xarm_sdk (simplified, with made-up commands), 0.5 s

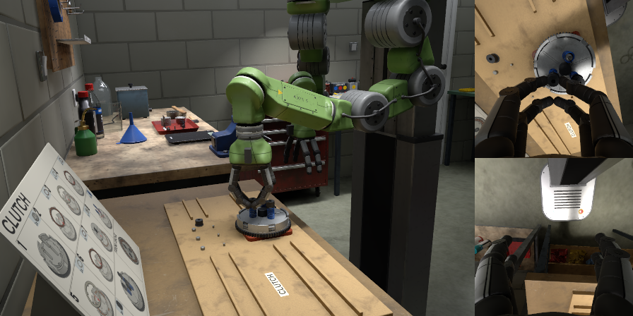R 149 -120 56, 0 0 -100, 0 100 0, 126, tips 18 -74 147, 18 74 147, -18 74 147, -18 -74 147. L 470 197 93, 0 0 -100, -86 51 0, 15, tips 18 14 146, 18 -16 146, -18 -7 144, -18 8 144. Base. Camera 820 993 430, -36 -90 -26, -92 38 -4
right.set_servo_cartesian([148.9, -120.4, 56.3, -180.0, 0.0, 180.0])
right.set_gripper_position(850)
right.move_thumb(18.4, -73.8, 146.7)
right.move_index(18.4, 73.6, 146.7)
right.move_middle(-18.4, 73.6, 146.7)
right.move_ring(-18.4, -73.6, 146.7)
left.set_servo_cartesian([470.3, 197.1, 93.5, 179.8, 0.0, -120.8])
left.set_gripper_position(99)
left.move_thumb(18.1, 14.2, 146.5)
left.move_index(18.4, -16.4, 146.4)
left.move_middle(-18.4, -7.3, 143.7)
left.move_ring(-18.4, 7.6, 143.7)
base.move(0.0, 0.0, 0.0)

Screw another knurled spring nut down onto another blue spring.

right.set_servo_cartesian([149.4, -120.6, 56.2, -180.0, 0.0, 180.0])
left.set_servo_cartesian([479.9, 179.1, 92.8, 179.8, -0.2, -186.8])
left.set_gripper_position(1)
left.move_thumb(18.1, 5.4, 142.6)
left.move_index(18.4, -4.4, 141.4)
left.move_middle(-18.4, -1.9, 141.1)
left.move_ring(-18.4, 2.2, 141.1)
base.move(-0.1, 0.0, 0.0)
